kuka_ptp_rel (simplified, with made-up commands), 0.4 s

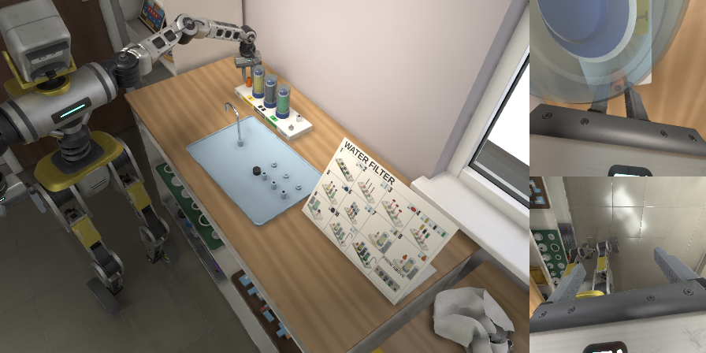R joints -11 112 33 132 -61 89 -130, 288 -283 298, 0 0 -100, 0 -100 0, 110. L joints 78 105 -122 40 -53 66 -108, 51 777 72, 0 0 -100, -57 -82 0, 24. Torso joints 450. Base. Camera 1129 -305 1111, -45 50 -74, 74 67 0

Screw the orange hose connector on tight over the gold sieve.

R: PTP_REL {A1 -0.28, A2 -0.14, A3 0.26, A4 0.05, A5 -0.14, A6 0.08, A7 0.11}
L: PTP_REL {A1 -4.29, A2 -0.07, A3 1.27, A4 1.09, A5 2.95, A6 -1.11, A7 45.21}
